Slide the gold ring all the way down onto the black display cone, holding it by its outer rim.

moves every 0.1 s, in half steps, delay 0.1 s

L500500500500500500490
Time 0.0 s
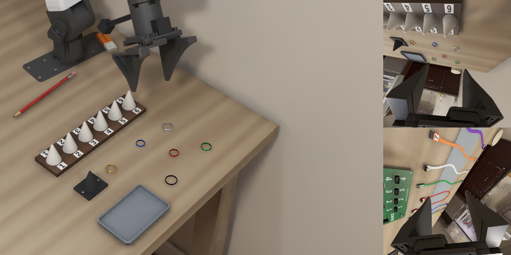C545 R387696376554567450583449521075 L499699479535578447572514568075

L496500490502500502500
L490502473505498503489
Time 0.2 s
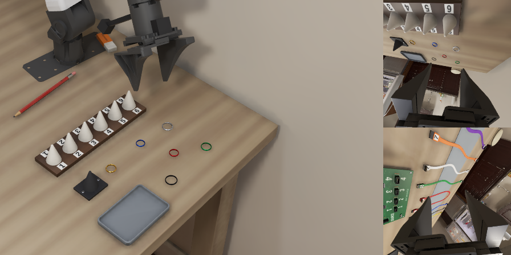C545 R387696376554567450583449521075 L498699477534578448572514568055

L484502454507496505500
L480500438511496504490
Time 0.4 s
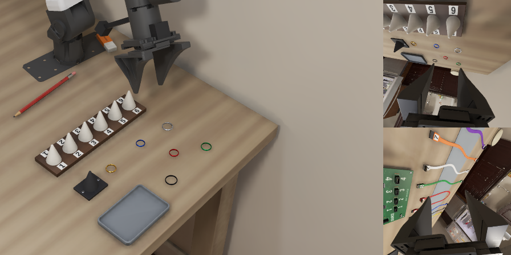C545 R387696376554567450583449521075 L496700473533581451570514570045

L476500425513496506500
L470502418515494508490
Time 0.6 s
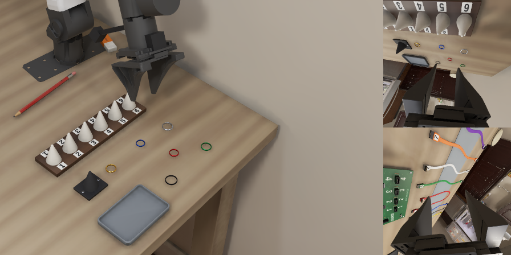C545 R387696376554567450583449521075 L494700464532583455569513571035

L466510414518494509500
L464518417520494511500
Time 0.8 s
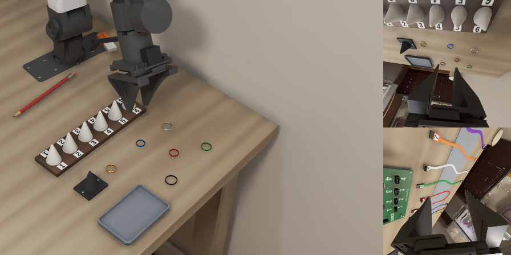C545 R387696376554567450583449521075 L491701458531585458568511573034

L465526425522494513500
L469530436522494513500
